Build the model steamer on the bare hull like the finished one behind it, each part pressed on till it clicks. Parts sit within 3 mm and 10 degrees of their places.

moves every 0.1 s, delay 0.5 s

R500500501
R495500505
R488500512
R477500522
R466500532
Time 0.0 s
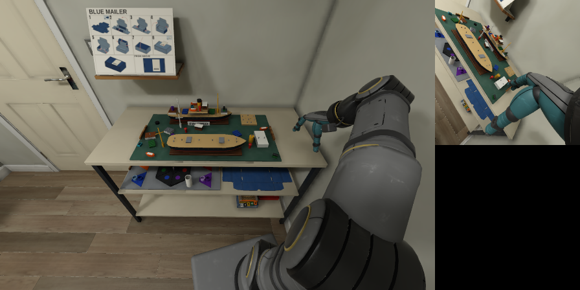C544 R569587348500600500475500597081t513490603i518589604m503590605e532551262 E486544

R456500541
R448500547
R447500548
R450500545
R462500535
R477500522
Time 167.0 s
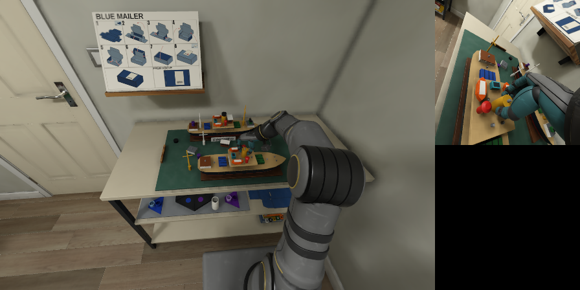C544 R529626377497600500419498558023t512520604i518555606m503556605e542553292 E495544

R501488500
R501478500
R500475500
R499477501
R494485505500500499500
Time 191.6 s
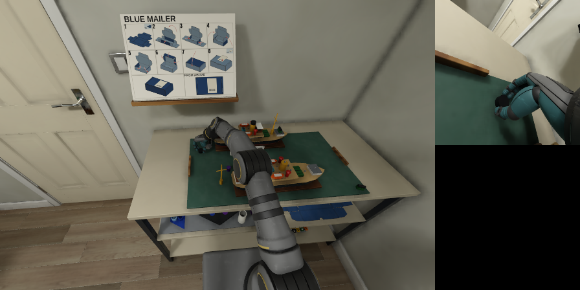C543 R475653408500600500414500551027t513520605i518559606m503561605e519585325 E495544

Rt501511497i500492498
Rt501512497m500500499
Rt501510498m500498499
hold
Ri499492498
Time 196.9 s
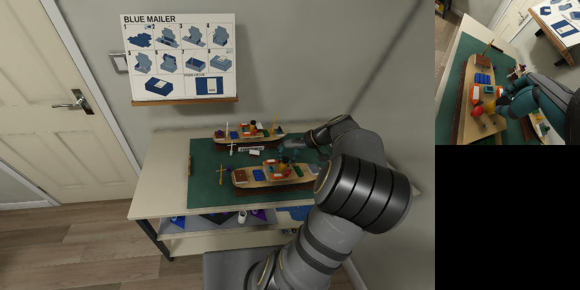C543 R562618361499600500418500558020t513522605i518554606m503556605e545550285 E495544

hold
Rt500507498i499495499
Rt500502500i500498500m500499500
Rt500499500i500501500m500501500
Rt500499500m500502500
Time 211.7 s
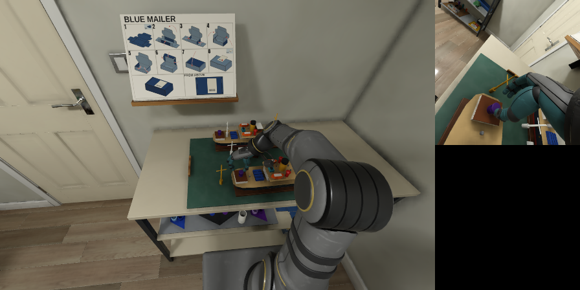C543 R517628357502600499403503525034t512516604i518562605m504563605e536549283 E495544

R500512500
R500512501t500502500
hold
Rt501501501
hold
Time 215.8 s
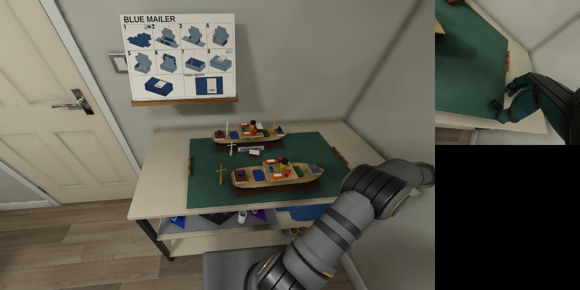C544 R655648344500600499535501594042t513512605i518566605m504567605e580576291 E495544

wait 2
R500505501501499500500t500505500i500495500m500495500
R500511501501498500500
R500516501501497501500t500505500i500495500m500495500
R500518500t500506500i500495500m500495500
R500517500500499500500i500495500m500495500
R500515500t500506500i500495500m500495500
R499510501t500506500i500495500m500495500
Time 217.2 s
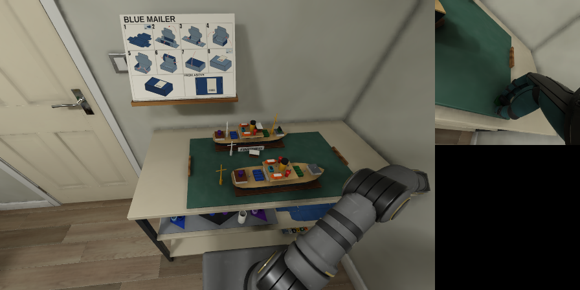C544 R656656344500600500533500594022t513522605i518556605m504557605e583580291 E495544

Rt501510496i499495498m500499498
Rt501514496i499493498m500498498
Rt501512496m500496498
Rt501511497
hold
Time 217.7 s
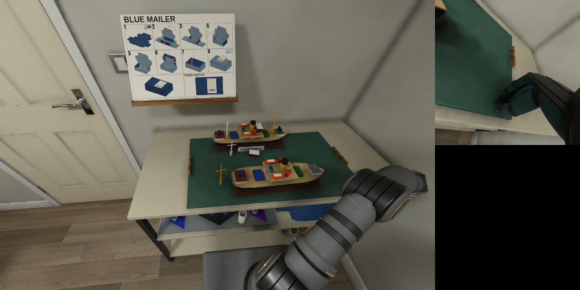C544 R656657345500600500533500594013t513525605i518552606m504551606e583580292 E495544

Ri500493497
hold
hold
R498490501500501500500
R495480502500503500500
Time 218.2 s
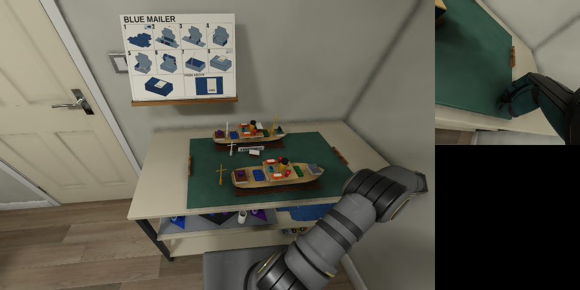C544 R656657344500600500533500594012t513528604i517552606m504552605e583580291 E495544

R483469505500510500500
R469463508500518500500
R453464512500528500500
R441468515500536500500
R433473517500541500500
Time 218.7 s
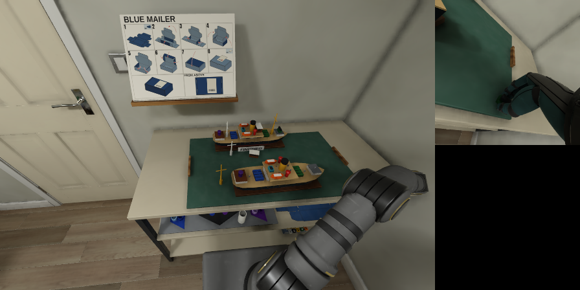C544 R656656345500600500534500594012t513528604i518552605m504552605e583580291 E495544

R430476518501543500500
R429478518501543500500e414489514
R431479518501543499500e413503518
R436481517501541499500e417514520
R444484515500537498500
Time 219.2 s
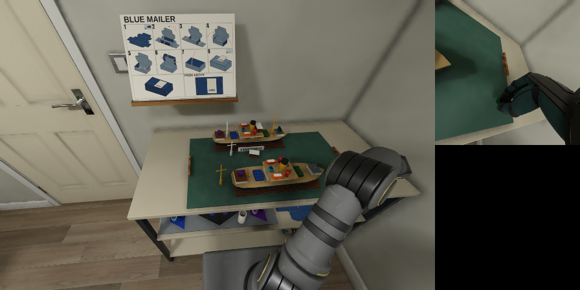C544 R642643348500600500560500580012t513528604i518552605m504552605e568567292 E495544

R457490512500528498500
R470496509500519498500
R483500505500511499500
hold
hold
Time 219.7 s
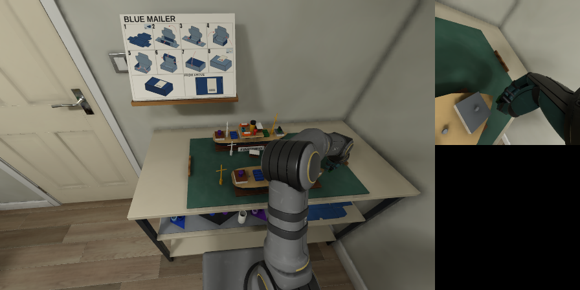C543 R610633362499600501593500536012t513528604i518552605m504552605e531559305 E495544

R499500501
hold
hold
hold
hold
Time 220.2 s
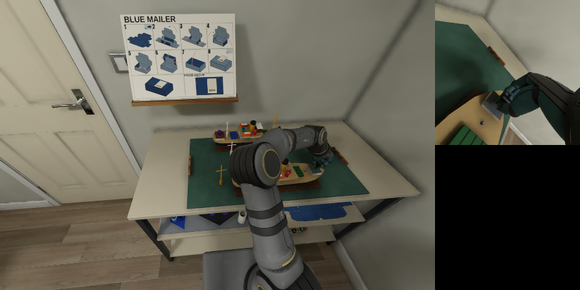C544 R606635358501600502599499515012t513528604i518552605m504552605e521569302 E495544

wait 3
R501503501500501500500
R502505502
R502507502
R501507501
R501507500
R500507500
hold
Rt500511497
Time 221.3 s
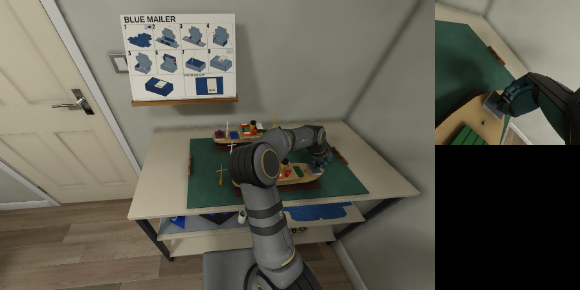C544 R606636358501600501599499514012t513528604i518552605m504552605e521569303 E495544

hold
hold
Rt500508497i500495498m500497499
Rt500503500i500498500m500499500
Rt500499500i500501500m500501500
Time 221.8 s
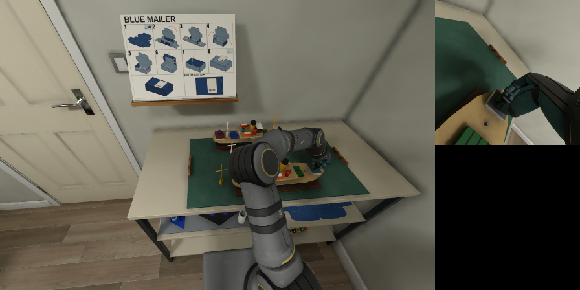C544 R606638358501600501599499514012t513528604i518552605m504552605e521570304 E495544

Rt500499500i500501500m500501500
Rt500498500i500502500m500502500
Rt500498500i500502500m500502500
Rt501495500i500504500m500504500
Rm500503500
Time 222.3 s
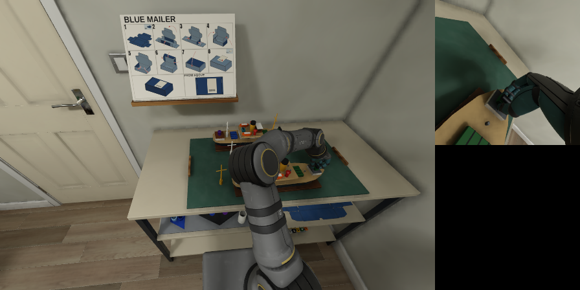C544 R606638358501600501599499514012t512527605i518552605m504553605e521570304 E495544

hold
hold
hold
hold
R501493500
R501487500
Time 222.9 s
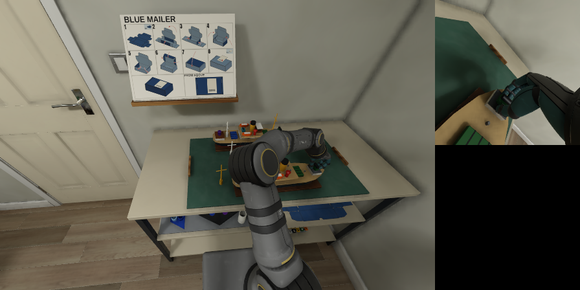C544 R606638358501600501599499514022t512522605i518557605m504557605e521570304 E495544

R500481500
R500481500
R500486500
hold
hold
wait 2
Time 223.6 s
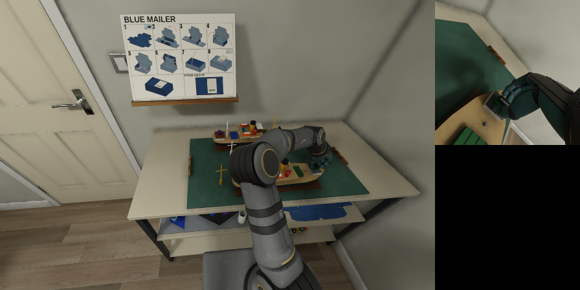C544 R606636358501600501599499514024t513521605i518558605m504558605e521569303 E495544

R502500500499500501500t500505500i500498500m500497500
R503500500t500507500i500495500m500495500
R504500500t500507500m500495500
R502501500499500501500t500506500i500495500m500495500
Rt500506500i500495500m500495500
R500502500t500505500i500495500m500495500
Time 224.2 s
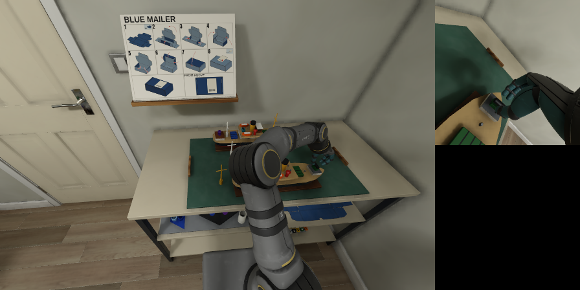C544 R606632358501600501599499514024t513521605i518558605m504558605e521568302 E495544

R501503500t500506500i500495500m500494500
R501505500t500506500i500495500m500494500
R501507500i500495500m500494500
R500510500t500504499i500498500m500499500
R500513500t501509496i499495498m500498498
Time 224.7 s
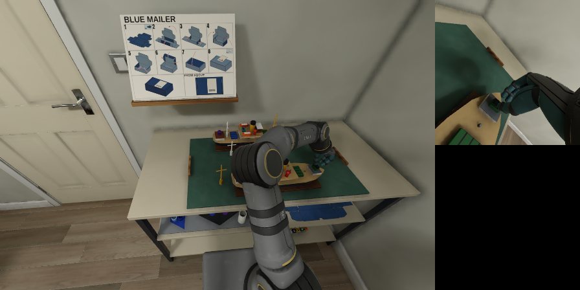C544 R607632358500600500599500514008t513530605i518551605m504551606e522568303 E495544

R500515500
R500515500t501509497
hold
hold
hold
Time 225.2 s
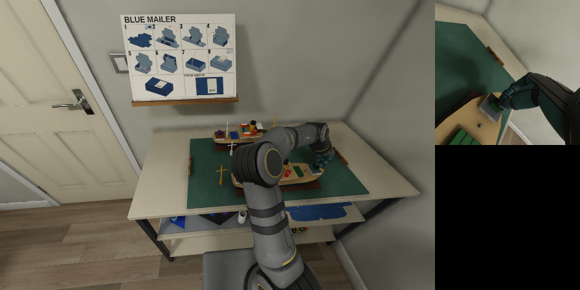C544 R607633358500600500599500514000t513535606i518545606m504544606e523569303 E495544

R501516500
R501518500
R501519500
hold
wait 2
R501509500499500500500
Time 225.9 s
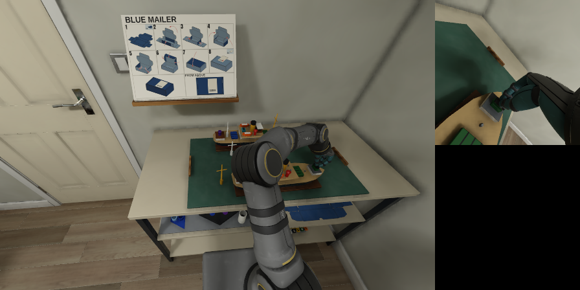C544 R607632361500600501599500514000t512535605i517544605m503545605e523567307 E495544

R500499500500500500500
R501489500
R501478500
R501461500
R500447500t502508497i500496498m500498499
R500436500t502509497i500495498m500497499
R500432500t502510496i500494498
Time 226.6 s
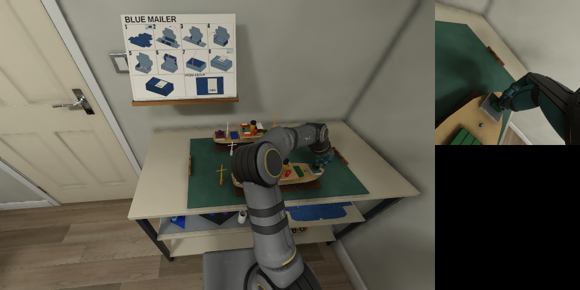C544 R607632361500600500599500514000t512535605i517544605m503545605e523567306 E495544

R500434500t502511496i499493497
R500441500t502512496m500497499
R501459500t502509497i499494498m500498499
R501477500t501503499i500498499m500499500
Rt501502499
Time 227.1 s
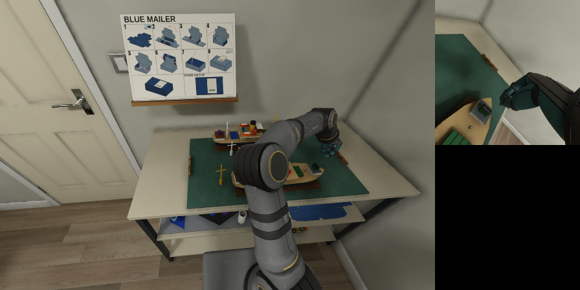C544 R607617358500600501599499514000t512538604i518544605m503543605e523565299 E495544

hold
Ri500498499
R500500500i500498500
hold
R500502501500499501500
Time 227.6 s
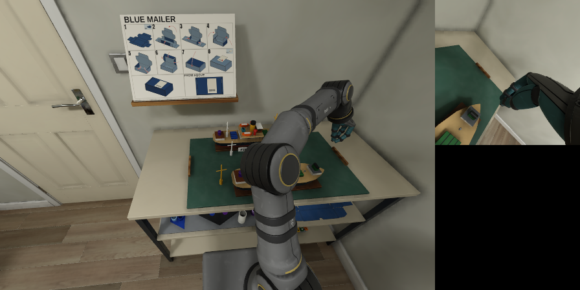C544 R607599358500600501599499514000t512538604i518545605m503543605e526562296 E495544

R500506503501496503500e502500500
R499511505503492507500e507498498
R498517508506487511500e512494494
R496520512509482515500e518490489
R493519516514477516500e523487485
R490514520519473516500e526484479
R487505522525471514500e528483473
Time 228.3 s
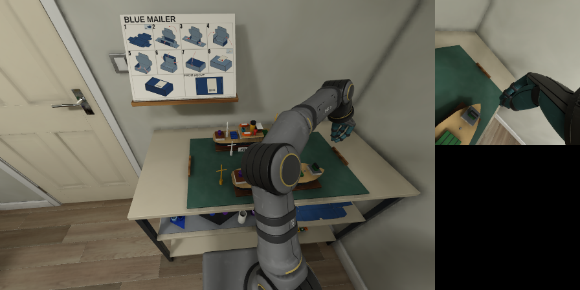C544 R607599358500600501599500515000t512537604i518545606m503543605e526562296 E495544

R485491524531470510500t501504499i499497499
R485475523537472505500
R485457521542476498500
R485440517545481491500i500497499
R483427515545488484500i500498499
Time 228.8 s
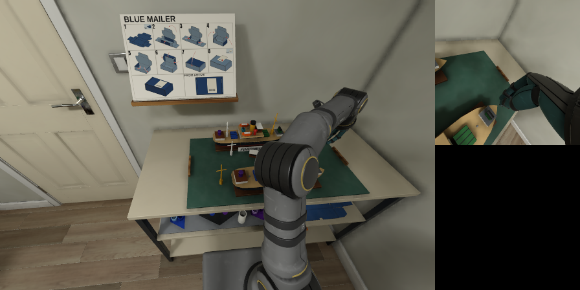C543 R599603371481597511591514538000t512537604i518545606m503543605e527556300 E495544

R477421515541496479500t501503499
R464425520534504476500t501503498e499494452
R446442524522510479500e494497463
R429467525508513483500e490498476
R411493521494512489500e490499487
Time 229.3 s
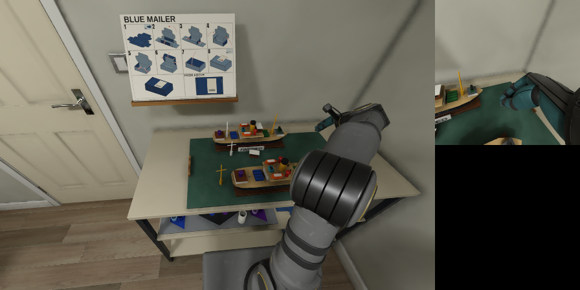C544 R598596373466583544570491571000t512537605i517545606m503543605e542552277 E495544

R400516512483508494500t501504499
R392534499474504497500
R390545483468499498500i500497499
R391549467464495497500
R397548454462492496500t501504499
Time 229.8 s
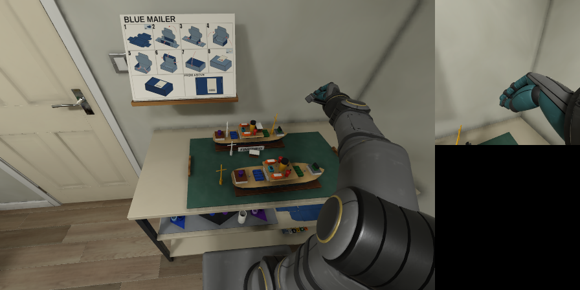C543 R579567390489564576562445556000t512537604i518545605m503543605e536546268 E495544

R407545445462489495500i500498499
R419539442465487495500
R433532443469487495500
R448524449474488496500
R463517460480491497500
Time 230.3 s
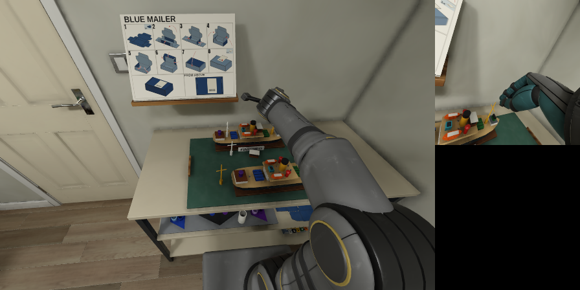C544 R545581381497584554562459567000t512537604i518545605m503543605e539549259 E495544

R478511473486494498500
R489505486
hold
hold
hold
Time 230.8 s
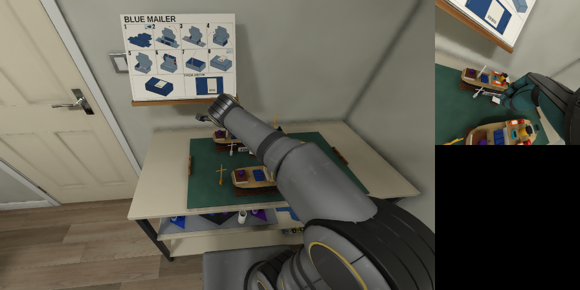C544 R513596359499599512548490587000t512538604i518545605m503543605e538549258 E495544

Ri499497499
hold
R501500501
hold
R501500501
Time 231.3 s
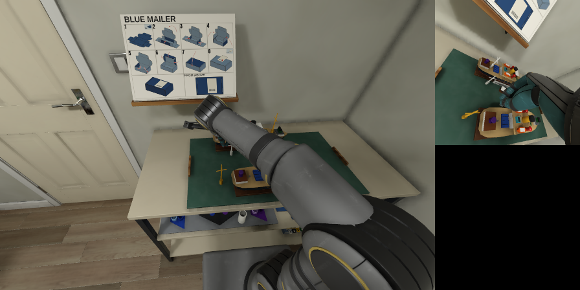C544 R507599351500600500544500590000t512538604i518545605m503543605e538549259 E495544

R502500501t501503499
hold
hold
R501500501
Ri500498500
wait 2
Rt500502499i500500499
Rt500491502i500511502m501495494
Rt500480503i499528502m502489479
Rt499465502i498536500m502492465
Rt501468500i496530497m501499468
Rt501473497i496518496
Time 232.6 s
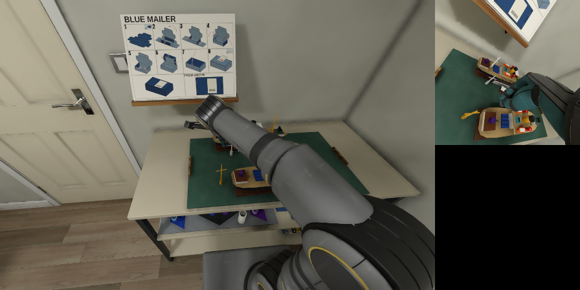C544 R507599351500600500544500590000t512537604i518545606m503543605e538549259 E495544

Rt501483496i497508497m500502494
Rm500501497
Rm500501497
Rm500501498
hold
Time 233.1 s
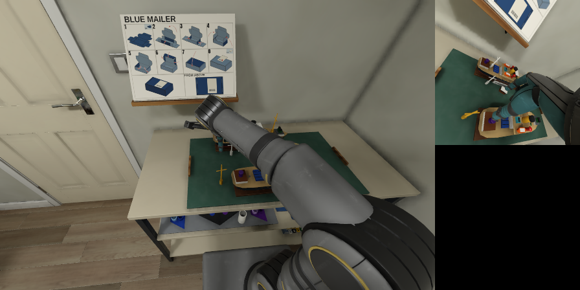C544 R507599351500600500544500590038t512507607i516581607m505533571e538549259 E495544

R500501501499500499500t500507501i500498500
R497509502497499495500t500513501i500492500
R492520503495497489500t500516501i500489500
R485538504491496480500t500513500
R479553506488494471500t500513500i500491499
